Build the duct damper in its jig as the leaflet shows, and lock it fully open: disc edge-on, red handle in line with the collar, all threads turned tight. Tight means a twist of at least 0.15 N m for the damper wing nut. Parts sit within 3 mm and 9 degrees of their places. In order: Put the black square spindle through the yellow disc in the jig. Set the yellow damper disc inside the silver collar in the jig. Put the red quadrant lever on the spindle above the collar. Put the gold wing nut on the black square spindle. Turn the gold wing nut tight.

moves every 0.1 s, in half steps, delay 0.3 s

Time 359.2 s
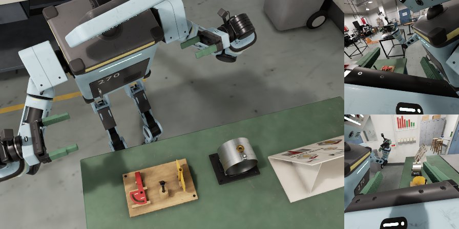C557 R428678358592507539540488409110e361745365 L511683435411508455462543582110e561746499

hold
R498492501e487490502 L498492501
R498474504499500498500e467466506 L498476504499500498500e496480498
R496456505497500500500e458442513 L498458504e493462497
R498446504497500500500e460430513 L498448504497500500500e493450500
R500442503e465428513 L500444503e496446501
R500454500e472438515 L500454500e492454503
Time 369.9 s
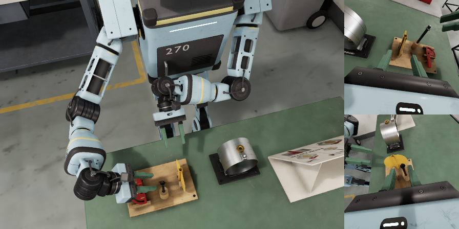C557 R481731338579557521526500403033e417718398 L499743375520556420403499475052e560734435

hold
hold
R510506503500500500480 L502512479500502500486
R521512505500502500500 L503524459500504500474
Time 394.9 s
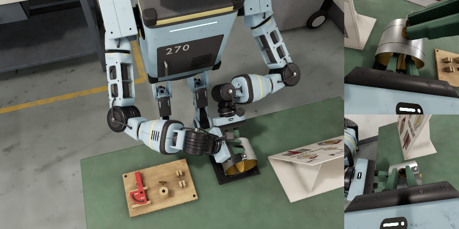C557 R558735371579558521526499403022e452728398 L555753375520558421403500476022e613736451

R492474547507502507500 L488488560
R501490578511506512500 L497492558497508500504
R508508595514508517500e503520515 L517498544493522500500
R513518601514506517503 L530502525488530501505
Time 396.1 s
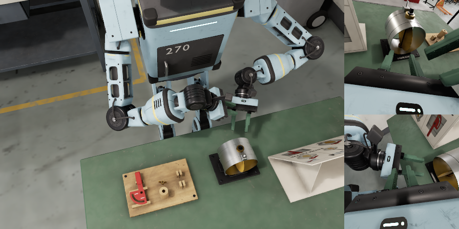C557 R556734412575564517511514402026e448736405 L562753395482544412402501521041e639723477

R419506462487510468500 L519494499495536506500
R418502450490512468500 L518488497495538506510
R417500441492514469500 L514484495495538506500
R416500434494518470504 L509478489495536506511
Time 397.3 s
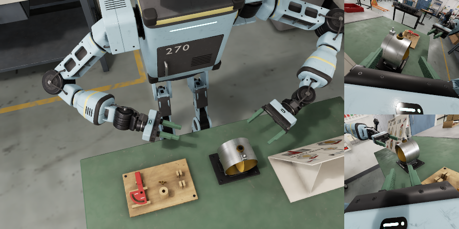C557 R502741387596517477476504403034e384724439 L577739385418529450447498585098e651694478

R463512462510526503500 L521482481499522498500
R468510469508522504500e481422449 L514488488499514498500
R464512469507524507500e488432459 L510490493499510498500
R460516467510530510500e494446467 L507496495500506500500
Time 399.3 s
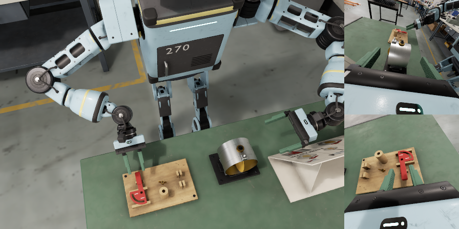C557 R463756356521558421403500474040e381703424 L585731376408531478476500597109e646690461

R504538488500502500491
R505544489
R503534490499502498500
R502528496
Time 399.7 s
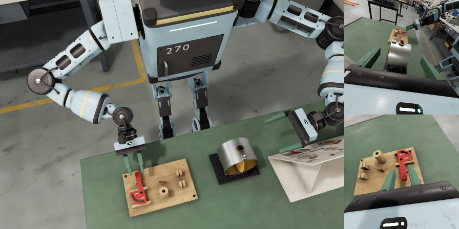C557 R464759355521558421403500475031e382704423 L585731376408531478476500597109e646690461

R500524500500500500500
R500514500
hold
hold
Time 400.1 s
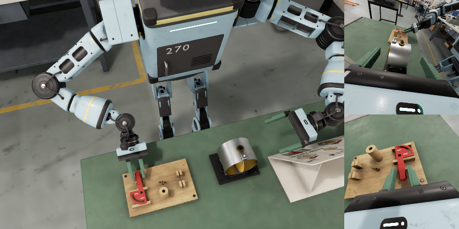C557 R464766354520557421403500476031e384709423 L585731376408531478476500597109e646690461

R500500500500500500469
hold
hold
hold
hold
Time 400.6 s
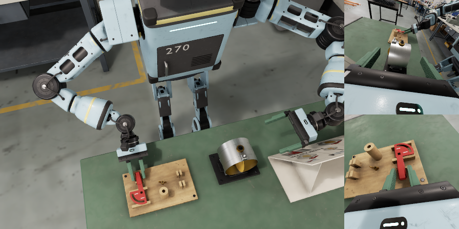C557 R464767353520557421403500475029e384710423 L585731376408531478476500597109e646690461

hold
R500486500
R504470502
R521444509
R543422519
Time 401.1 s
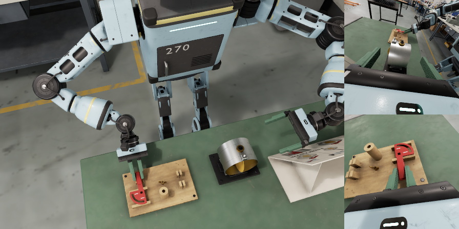C557 R464767354520557421403500475019e384710423 L585731376408531478476500597109e646690461

R559418524500500503500
R569426527
R577440529
R584452529
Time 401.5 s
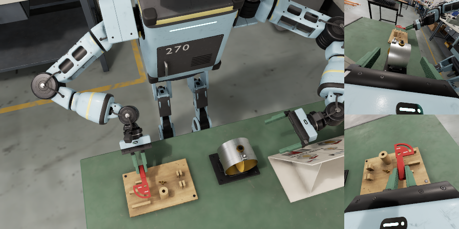C557 R470754357520557421403500475019e385708421 L585730376408531478476500597109e646690461

R592458530
R592462530e600536441
R595466531
R595468531
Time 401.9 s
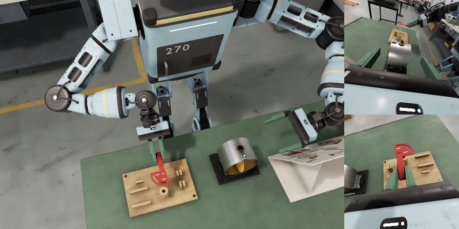C557 R487741363520557421403499475019e397714411 L585731376408531478476500597109e646690461

R596468532
R596472532
R598478528
R600484527
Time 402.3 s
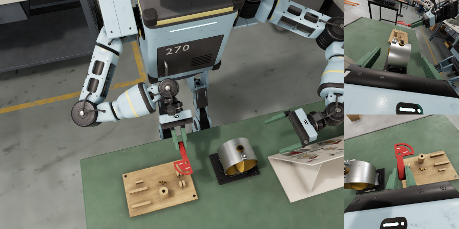C557 R510733371520557420403499475019e427722397 L585731376408531478476500597109e646690461

R600492527502498499500
R597498527
R581502521
R562504518
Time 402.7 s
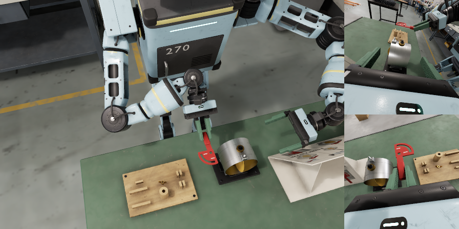C557 R529729376519557420403499475019e447724394 L585731376408531478476500597109e646690461

R540504511 L500500500
R522502507500500500500
R510500503
hold
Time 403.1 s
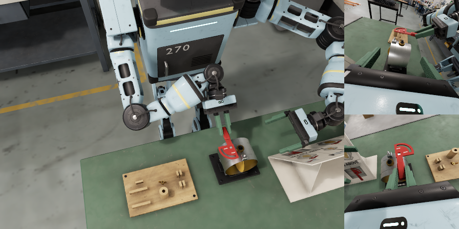C557 R546730381520557421403499475019e467723396 L585731376408531478476500597109e646690461

hold
hold
R515502504
R529504506
R533506508
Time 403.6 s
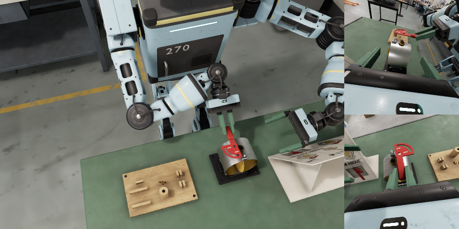C557 R547730381520557421403499475019e469723397 L585731376408531478476500597109e646690461

R526508506
R514510502
R504510502
R500512503
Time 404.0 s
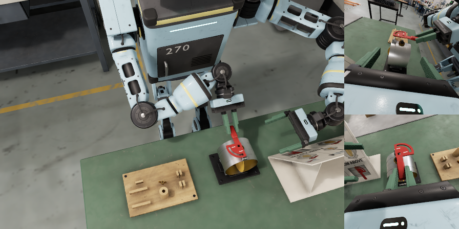C557 R553731383520557420403499475019e474723398 L585731376408531478476500597109e646690461

R500514500
R500514500
R500514500
hold
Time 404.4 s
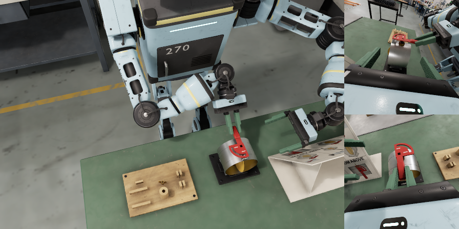C557 R554733383520557420403499475019e474724399 L585731376408531478476500597109e646690461

hold
hold
R500500500500500500515
hold
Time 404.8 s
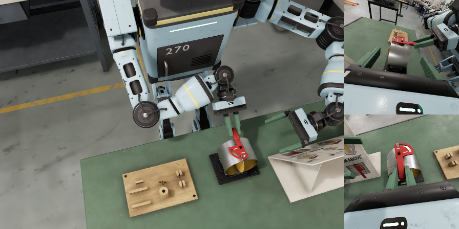C557 R554735383520557420403499475019e473725399 L585731376408531478476500597109e646690461

hold
hold
R498492501
R498478504
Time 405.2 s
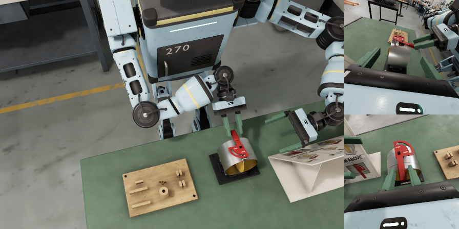C557 R554735383520557420403499475034e473725399 L585731376408531478476500597109e646690461

R487470502502504499500
R467474492505510494500
R451476483506514491500e465458464
R431482473508520487500e444420439
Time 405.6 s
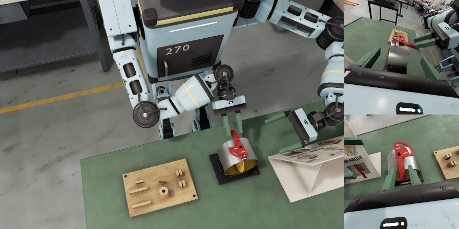C557 R554733383520557420403499475034e474724399 L585731376408531478476500597109e646690461

R412486462511526485500e425428446
R402496459514530482500e413466471 L489510498500500497500
R401496460513530481497e410494490 L478518496499500496500
R405498462514528482500 L464530494501500494500
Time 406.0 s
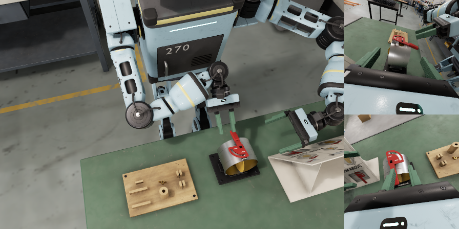C557 R544728380516559421401506485034e467715392 L585730376408531477476500597109e646690461

R406504464514526482500 L453542492503500490500
R409506464513526481500 L449544490503500490500
R410510466514526482500 L451544490501500492500
R416516469516524481500 L461542493501498494500
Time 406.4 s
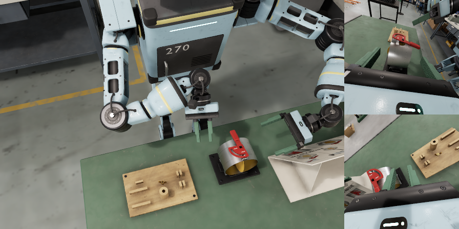C557 R522727371508566425402521507031e447712388 L581735375409534478476500597109e645691459

R423520471518524480497 L471536494500498497496
R429530477519524482500 L477534495
R443536482520522483500 L479532495
R456542487521524485500 L485526496
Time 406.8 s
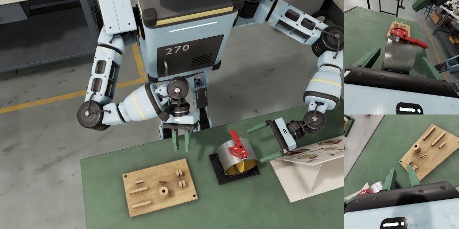C557 R503730364505573432410532528031e427714392 L570744373411540478476501597109e642694454

R469546490521524485500 L490516497
R480548492521524488500 L496506498
R489546495523526491497 L497504500502500499460
R495544496523528491500 L500502500502500499460
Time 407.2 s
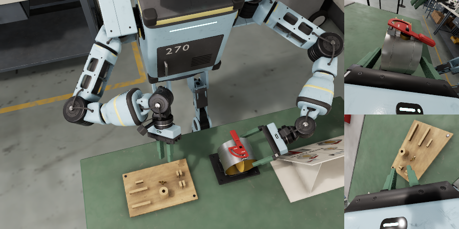C557 R490737359504583444421538549028e415717399 L566751372411540478476500597105e639698451

R498540497520528493500 L500500500500500500460
R499536496520528493500 L501500502500500500490
R502532496520528493500 L500500500500500500490
R501528494518530494500 L500500500500500500490
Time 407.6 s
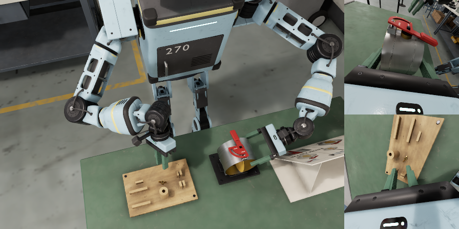C557 R487747358502591458436533569025e415721401 L565752372411541478476500597090e638699450

R501528494518530494500
R500524493517530496500e515504494
R500522493517530496500e510492490
R499520491517530496500e511494492
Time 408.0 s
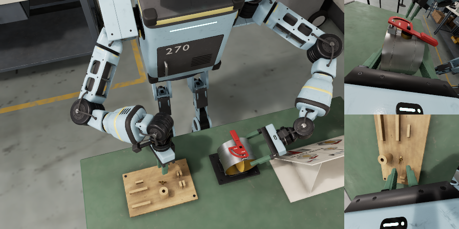C557 R487755357499596472455524586025e420724401 L565752372411541478476500597090e638699450

R497518490515530494497e514500495
R499518491515532494497e511500495
R497514490515532494500e507490490
R497512490512528496500e506490491
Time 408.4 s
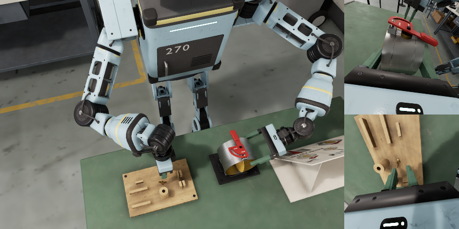C557 R487759355497599485477514596025e423724400 L565752372411541478476500597090e638698450

R497508492508520497500
R499506496506514498500
R500504497504508499500
hold
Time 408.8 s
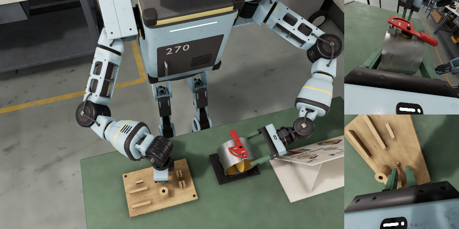C557 R487763353499600497500503600022e425723398 L565752372411541478476500597090e638699450

hold
hold
R499516496500502500500
R500530493502504499497
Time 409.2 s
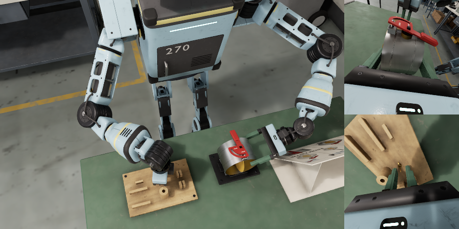C557 R487764352500600500507500600022e426723398 L565752372411541478476500597090e638699450

R500532493
R500526493
R500522497
R500520500
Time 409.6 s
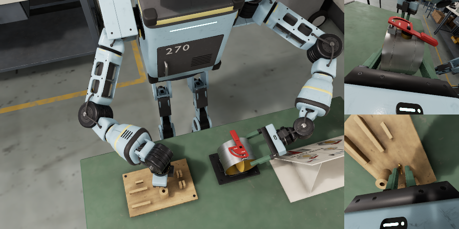C557 R487768351500600501508499600019e426724399 L565752372411541478476500597090e638699450

hold
R500506500500500500481
hold
hold
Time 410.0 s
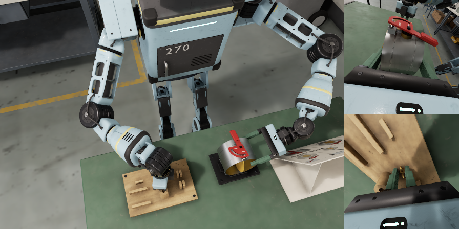C557 R487772350500600500509500600019e427726399 L565752372411541478476500597090e638699450

hold
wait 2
R501492502
R501476502502498499500
R506454498499486498500
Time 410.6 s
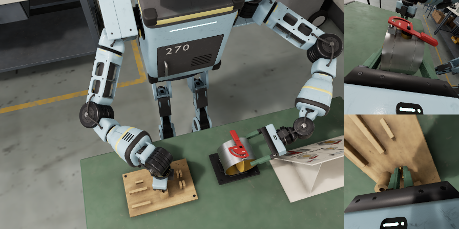C557 R487772350500600500509500600011e427726399 L565752372411541478476500597090e638699450

R513444498500472500500
R517442500500464500500
R521446502500462500500e505464477
R521450502500462500500e500450473
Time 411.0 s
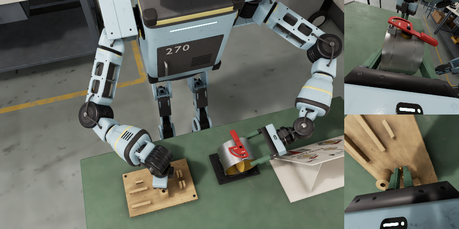C557 R487767350501600500504500600011e427724398 L565752372411541478476500597090e638699450

R524452503500462500500e502446472
R530456504502462499500e510456476
R533462506502464499500e517462478
R538462505499462498500e519460479
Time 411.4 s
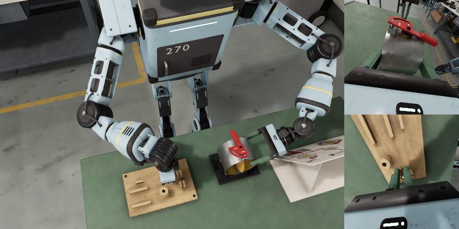C557 R491755351500600500476500597011e428716393 L565752372411541478476500597090e638699450

R539466507499462498500e524468483
R542470507502464499500e531474485
R547472508502462499500e533464484
R547474508499462498500e536466485
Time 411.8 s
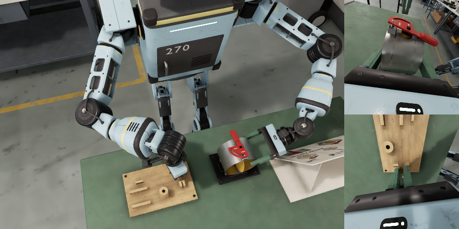C557 R498746352500600500450500586011e431706388 L565752372411541478476500597090e638699450

R549476510499464498500e538476488
R549476510500464500500e544484489
R550474509500462500500e546484492
R550476509499462498500e545482495
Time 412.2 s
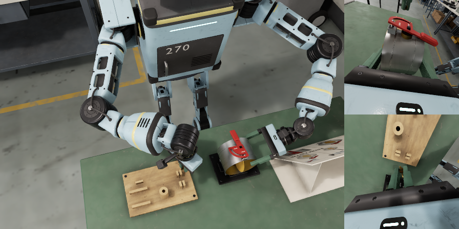C557 R508740354500600500427500569011e438699385 L565752372411541478476500597090e638698450

R550476509499462498500
R550480511500462500500
R551480510500462500500
R551482510499464498500
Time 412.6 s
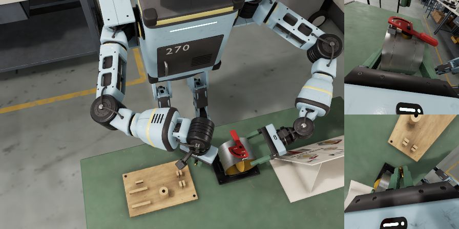C557 R519734356500600500411500545011e448695383 L565752372411541478476500597090e638699450

R551486510499464498500
R553488512499462498500
R555490512500462500500
R558496513500462500500
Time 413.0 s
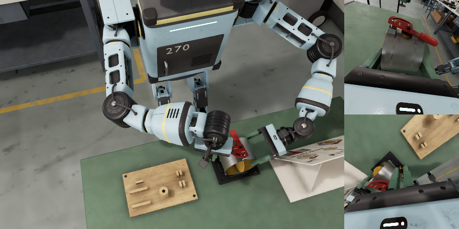C557 R531730358500600500401500515011e461691383 L565752372411541478476500597090e638698450

R559500514499462498500
R559504514499464498500
R559506514499464498500
R550504511499470498500
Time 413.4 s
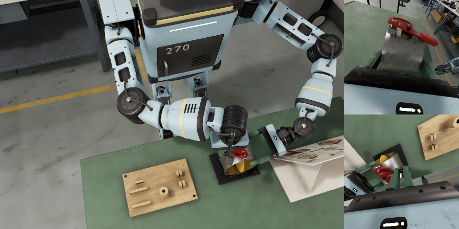C557 R542728361499600501401499489011e470689384 L565752372411541478476500597090e638698450

R539504509499478498500
R523502505500486500500
R512502504500492500500
R504500502500496500500
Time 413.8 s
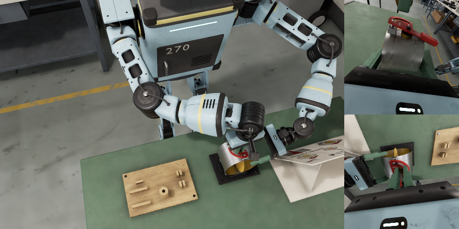C557 R554729364500600500407500464011e482687388 L565752372411541478476500597090e638699450

R501500502500498500500
R500500500
hold
hold
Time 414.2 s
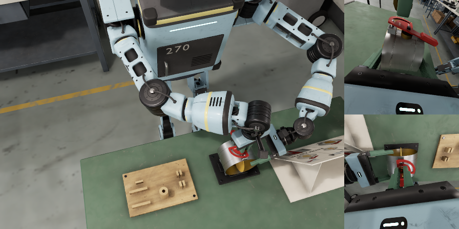C557 R558729365500600500410500457011e485686390 L565752372411541478476500597090e638698450

hold
R505506489
R508512480
R506514484
R504514492
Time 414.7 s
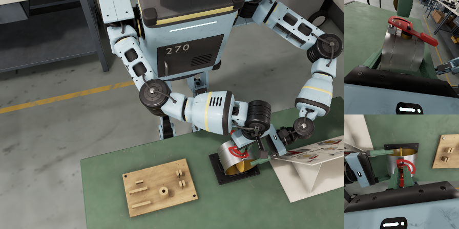C557 R558729364500600500410500456011e486686390 L565752372411541478476500597090e638698450

R500514497
R500512500
hold
hold
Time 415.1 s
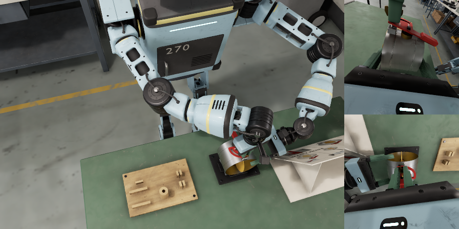C557 R559732362500600500410500456011e488687391 L565752372411541478476500597090e638698450

hold
R499504498
R499508498500508500500
R500506500501546502500
R502502499501586502500e500502500
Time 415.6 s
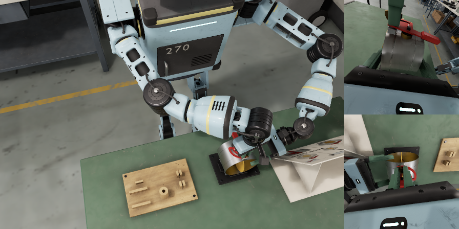C557 R559733362500600500410500456011e488687391 L565752372411541478476500597090e638698450

R502502499501604502500
R499502498501606502500
R499502498501608502500
R499502498500602503520
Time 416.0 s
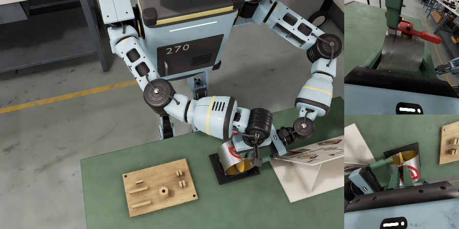C557 R559734362500600500400500498011e488688391 L565752372411541478476500597090e638699450

R499500498500564503500
R500500500501524502500
hold
R500498500
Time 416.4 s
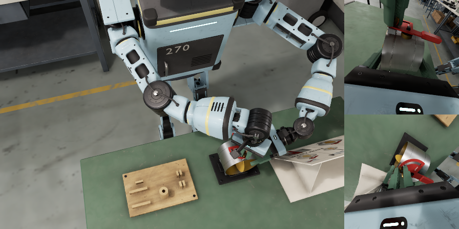C557 R559734361500600499425500567022e488690392 L565752372411541478476500597090e638699450

R497490500
R493482497
R480486492e477492489
R466496490e463498482
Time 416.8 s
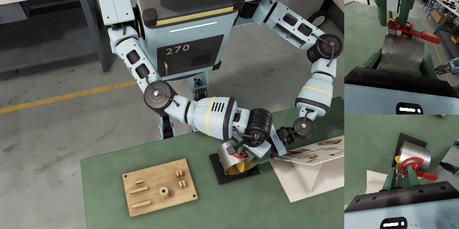C557 R559734361500600500429500570031e489690392 L565752372411541478476500597090e638699450

R462500498
R468500513
R482500527
R497500537
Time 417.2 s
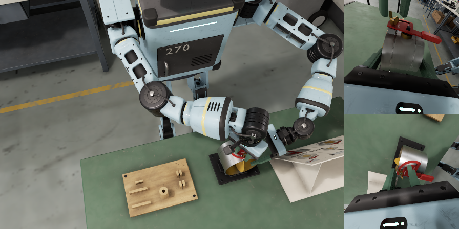C557 R555732360500600500428500570031e484689389 L565752372411541478476500597090e638699450

R513500540
R527500535
R538500522
R540500508
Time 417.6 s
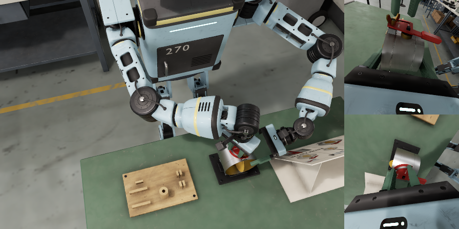C557 R551732365500600500428500570031e478692387 L565752372411541478476500597090e638699450

R534500488
R521502475 L500500500
R505502465
R488500459
